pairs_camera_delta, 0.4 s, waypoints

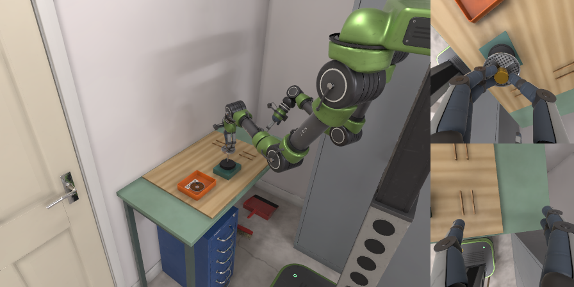R 309 -88 1596, -27 58 76, 62 -50 60, 126, tips 0 -75 145, 12 74 147, -12 74 146. L 67 5 1429, -2 84 54, -28 -52 81, 19, tips 0 19 146, 12 -17 147, -12 -17 147. Base. Camera 1795, 2 -85 -53

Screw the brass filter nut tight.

R: position x=+0 y=+0 z=+0 thumb thumb_x=+0 thumb_y=+0 thumb_z=+0 index index_x=+0 index_y=+0 index_z=+0 middle middle_x=+0 middle_y=+0 middle_z=+0 | L: position x=+1 y=+1 z=+0 rotation rx=-1.0 ry=+20.5 rz=+12.6 grip=-18 thumb thumb_x=+0 thumb_y=-14 thumb_z=-6 index index_x=+0 index_y=+10 index_z=-4 middle middle_x=+0 middle_y=+11 middle_z=-5 | base forward=+0 left=+0 turn_left=+0.0
